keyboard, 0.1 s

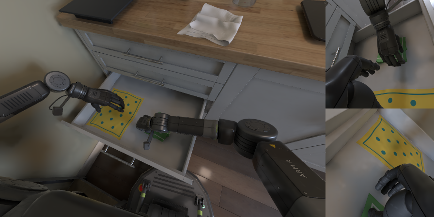R -135 649 205, 0 100 0, -90 0 43, 36, tips 15 21 124, 21 72 125, 4 72 125, -12 73 121, -28 75 109. L -286 502 265, 0 100 0, -100 0 -2, 96, tips 16 11 123, 21 -104 125, 4 -104 126, -13 -105 122, -28 -103 103. Base. Head 14 46. Camera 1154, -6 88 46, 100 7 0

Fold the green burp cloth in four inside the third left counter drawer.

R> a1 f4
